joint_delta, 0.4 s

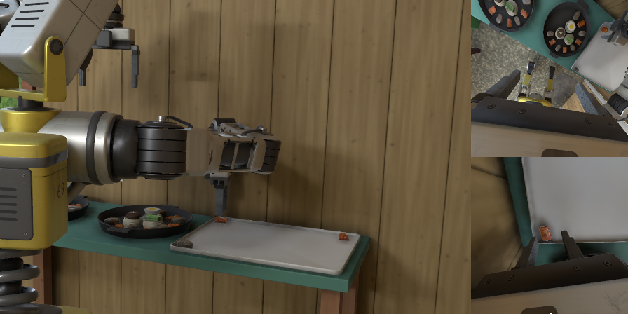R joints 82 37 -78 61 -99 93 -62, 570 -285 45, 0 1 -100, -100 8 0, 47. L joints 132 0 -92 57 128 -110 64, 402 -31 372, 0 0 -100, 0 -100 0, 110. Torso joints 338. Base. Camera -944 -415 422, 99 6 -16, 7 -100 3

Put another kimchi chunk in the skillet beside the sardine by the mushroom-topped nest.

R482500495496495480492500 B500500500
